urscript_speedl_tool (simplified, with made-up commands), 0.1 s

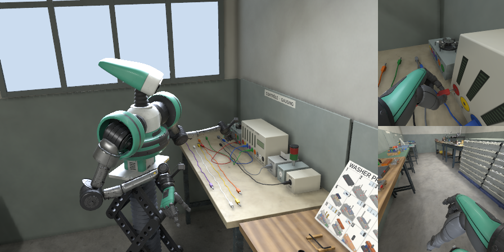R -60 759 1149, 56 80 -22, -37 1 -93, 72, tips 15 -12 123, 15 106 124, 6 43 74, -10 40 66, -22 39 60. L 304 792 2106, 58 81 8, 14 0 -99, 3, tips 15 -34 124, 16 -58 125, 6 -45 62, -10 -43 55, -22 -41 51. Base. Camera 850, -1 30 95, 100 5 0

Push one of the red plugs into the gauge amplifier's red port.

right: speedl(in_tool([0.000, 0.000, 0.000, 0.00, 0.00, 0.00]), a=5)
right: rq_move(65)
right: set_thumb([0.000, 0.000, 0.000])
right: set_index([0.000, 0.000, 0.000])
right: set_middle([0.000, 0.000, 0.000])
right: set_ring([0.000, 0.000, 0.000])
right: set_little([0.000, 0.000, 0.000])
left: speedl(in_tool([0.010, -0.001, 0.007, 0.00, 0.00, 0.00]), a=5)
left: rq_move(255)
left: set_thumb([0.005, -0.019, -0.008])
left: set_index([0.003, 0.018, -0.008])
left: set_middle([0.000, 0.000, 0.000])
left: set_ring([0.000, 0.000, 0.000])
left: set_little([0.000, 0.000, 0.000])
set_base([0.000, 0.000, 0.00])
